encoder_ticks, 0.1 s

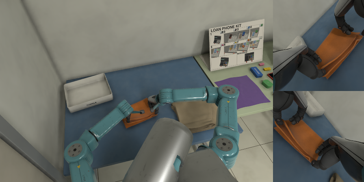R joints 92 58 -86 117 55 -75 67, 533 -249 856, -10 1 -99, 99 -7 -10, 28, tips 15 25 124, 21 68 125, 4 68 125. L joints 95 0 -88 75 55 -74 62, 573 -90 855, -10 3 -99, -95 28 11, 28, tips 16 -26 124, 21 -69 125, 4 -69 125. Torso joints 205. Base. Camera -5 146 1781, 59 -32 -75, -53 -85 -6
3099,2711,1075,3380,2672,1197,2809,28,15,25,124,21,68,125,4,68,125,3132,2045,1048,2899,2677,1202,2754,28,16,-26,124,21,-69,125,4,-69,125,205,0,0,2048

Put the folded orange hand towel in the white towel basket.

3107,2722,1084,3412,2660,1182,2825,28,16,25,124,21,68,125,4,68,125,3146,2059,1048,2944,2664,1196,2780,28,15,-25,124,21,-69,125,4,-69,125,205,0,0,2048
